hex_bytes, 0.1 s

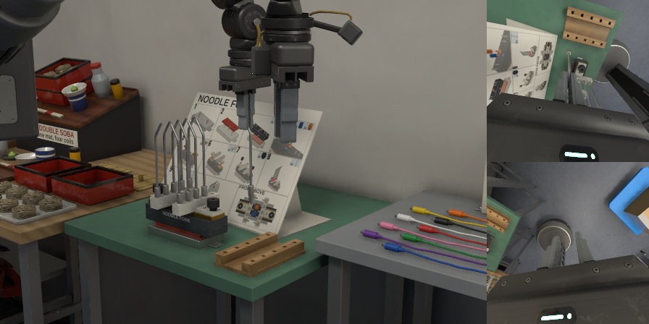R 56 197 968, -1 100 0, 17 0 -99, 28. L 5 287 1485, 1 100 0, -66 0 -75, 4. Base. Camera 549, 0 24 97, 100 0 0

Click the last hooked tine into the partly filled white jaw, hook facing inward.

800800800800800800BF172281C7C47FE802808FF6800800800
